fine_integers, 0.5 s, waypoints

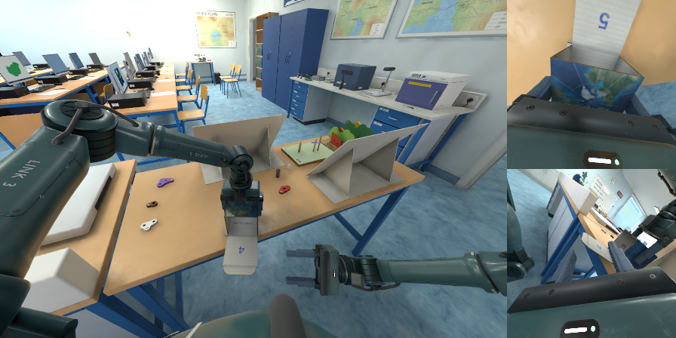R 336 -55 37, -11 99 0, 64 7 77, 60. L 480 104 65, -1 -1 -100, 11 -99 1, 102. Base. Camera 114 13 522, 79 12 -60, 15 -99 0
33579,-5497,3663,-5548,-18224,-17454,5960,47985,10435,6480,31287,1763,-110,10240,0,0,0

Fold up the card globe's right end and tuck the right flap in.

33367,-3973,2774,-4016,-19180,-18486,5160,47963,10542,5815,31346,1749,-220,9515,-1,-4,0
